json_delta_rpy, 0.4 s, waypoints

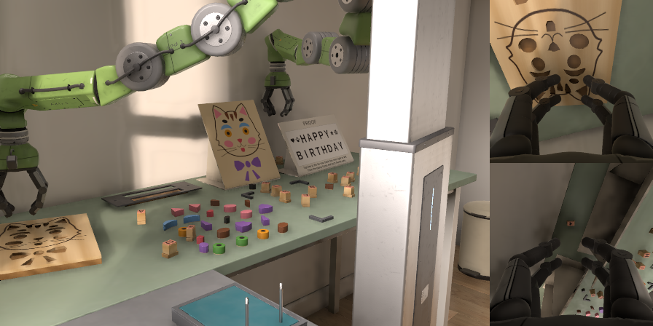R 528 -474 962, -1 -2 -100, -98 -19 1, 32, tips 18 -24 147, 18 24 147, -18 24 146, -18 -24 147. L 583 499 835, 0 0 -100, 58 82 0, 34, tips 18 25 147, 18 -25 146, -18 -25 146, -18 25 146. Base. Camera -449 1031 1170, 59 -78 -22, -80 -60 0

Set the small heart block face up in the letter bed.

{"right": {"position": {"x": 0.5, "y": -0.5, "z": -149.6}, "rotation": {"roll": -0.4, "pitch": -2.8, "yaw": -0.6}, "middle": {"middle_x": 0.0, "middle_y": 0.1, "middle_z": 0.0}, "ring": {"ring_x": 0.0, "ring_y": -0.1, "ring_z": -0.1}}, "left": {"position": {"x": 0.2, "y": -0.2, "z": -0.1}, "rotation": {"roll": 0.0, "pitch": 0.1, "yaw": 0.0}, "thumb": {"thumb_x": 0.0, "thumb_y": 0.8, "thumb_z": -0.1}, "index": {"index_x": 0.0, "index_y": 0.0, "index_z": -0.1}, "middle": {"middle_x": 0.0, "middle_y": 0.0, "middle_z": -0.1}, "ring": {"ring_x": 0.0, "ring_y": 0.4, "ring_z": 0.0}}, "base": {"forward": 0.1, "left": 0.0, "turn_left": 0.0}}
